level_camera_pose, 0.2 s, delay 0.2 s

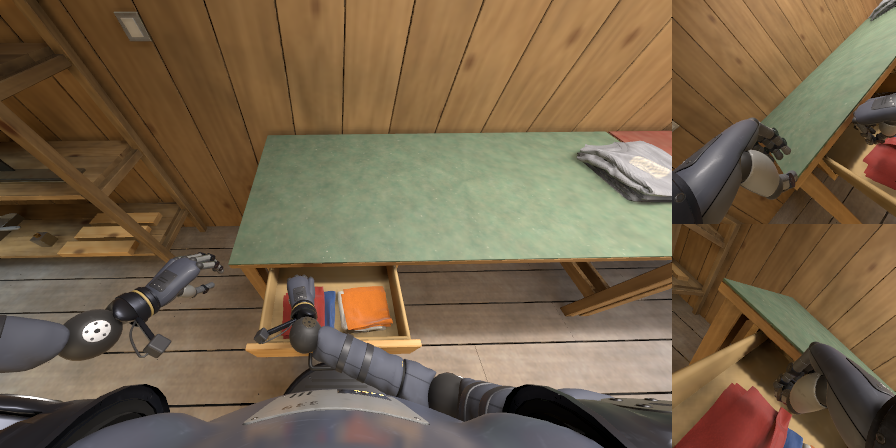R -122 689 271, -8 94 34, -24 -35 91, 0, tips 14 40 124, 21 49 125, 4 50 125, -13 51 122, -27 53 109. L -304 520 237, 17 91 39, -37 42 -83, 24, tips 15 -27 124, 21 -67 125, 4 -66 125, -13 -67 121, -28 -69 110. Base. Head 0 52. Camera 1453, 0 79 62, 100 0 0
R470672318492594534476465591000t500500500i500500500m500500500r500500500l500500500 L424630309517591539463542417024t500500500i500500500m500500500r500500500l500500500 B500500500 E500500

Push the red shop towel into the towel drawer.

R467685326491593535476464590000t501504500i500501500
